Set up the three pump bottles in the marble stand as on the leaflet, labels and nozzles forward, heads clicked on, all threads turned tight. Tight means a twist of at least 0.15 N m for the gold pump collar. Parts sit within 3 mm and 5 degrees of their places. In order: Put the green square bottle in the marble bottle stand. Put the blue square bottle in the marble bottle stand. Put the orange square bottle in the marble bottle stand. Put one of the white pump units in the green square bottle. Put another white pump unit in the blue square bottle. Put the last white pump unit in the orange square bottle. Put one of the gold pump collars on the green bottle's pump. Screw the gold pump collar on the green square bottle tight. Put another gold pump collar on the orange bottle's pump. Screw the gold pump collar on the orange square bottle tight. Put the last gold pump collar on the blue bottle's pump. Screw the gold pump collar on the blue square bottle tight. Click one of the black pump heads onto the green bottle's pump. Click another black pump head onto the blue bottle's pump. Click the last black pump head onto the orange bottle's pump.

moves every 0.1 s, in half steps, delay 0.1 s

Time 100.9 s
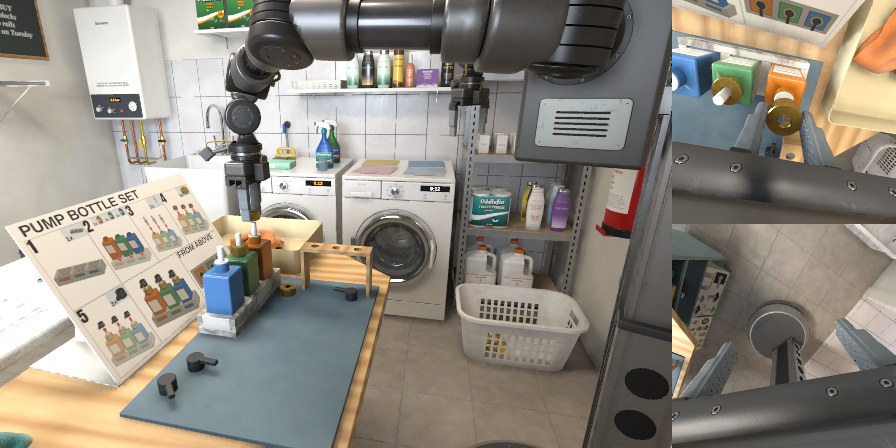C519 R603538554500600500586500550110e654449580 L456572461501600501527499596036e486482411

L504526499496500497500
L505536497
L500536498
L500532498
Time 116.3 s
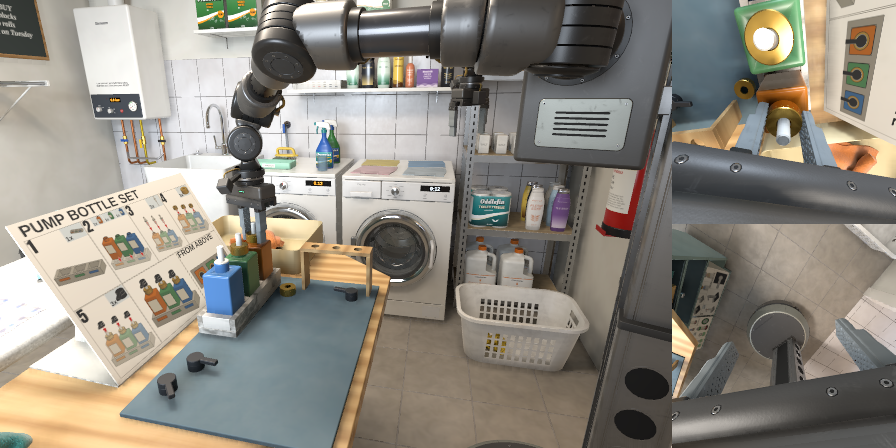C519 R603538555501600500587500550110e655449580 L457585461501600499420501560036e487487415

L502500498500518498500
L500500500500500500500
hold
hold
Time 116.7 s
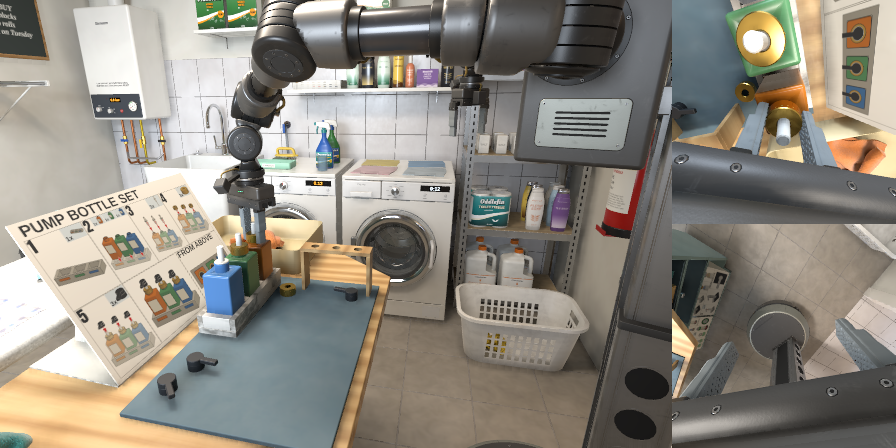C519 R603538555500600500587500550110e655449580 L457585461501600499423501564036e487486415

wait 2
L500498500500500500510
L500498500500500500509
hold
L500500498
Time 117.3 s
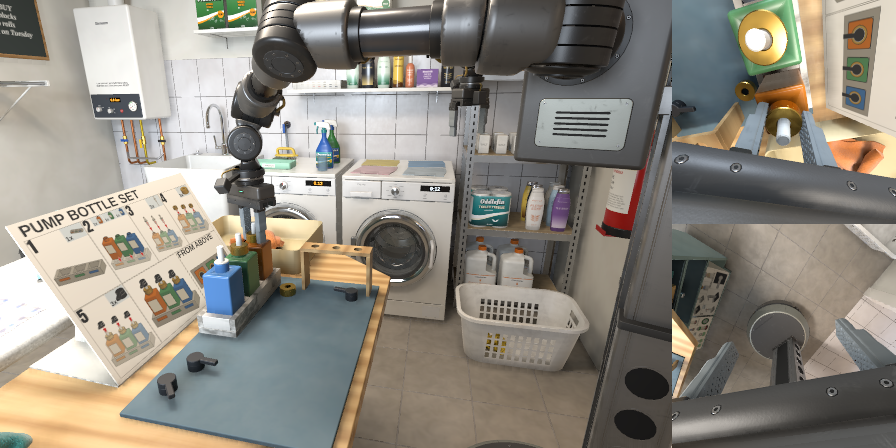C519 R603538555500600500587500550110e655449580 L457585461501600499423501563042e487486416

hold
L500486500
L500466500
L506438499500504500500
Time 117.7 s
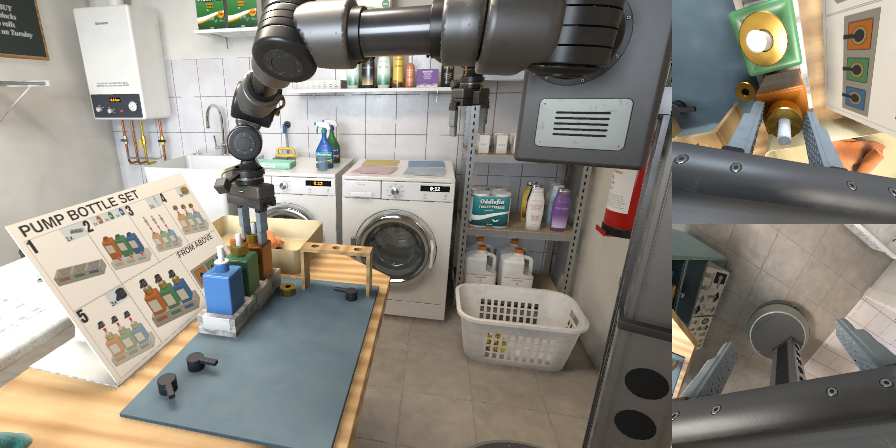C519 R603539555500600500587500550110e655449580 L457584460501600499423501563044e487486415

L517416494500512500510
L542426486502532500500
L574460476502554500500
L587510472500564500500
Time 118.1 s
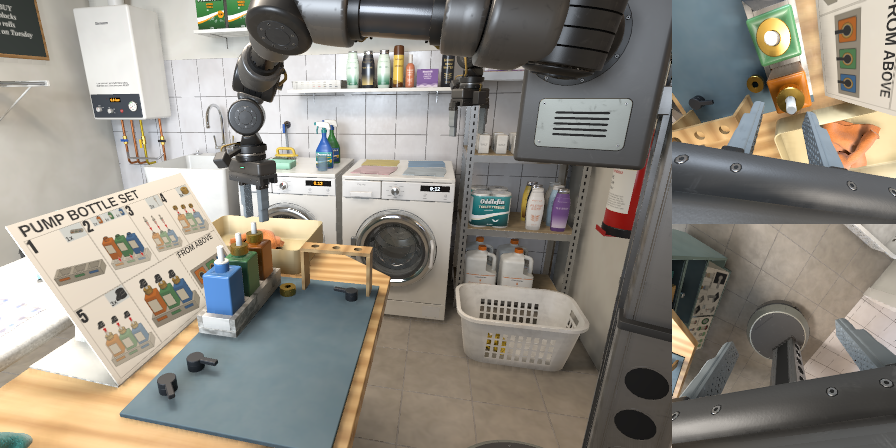C519 R603539555500600500587500550110e655449580 L460571460501600500429501570044e486475410

L576550476500556500500
L551584485500538500500
L529602492500522500500
L510610497
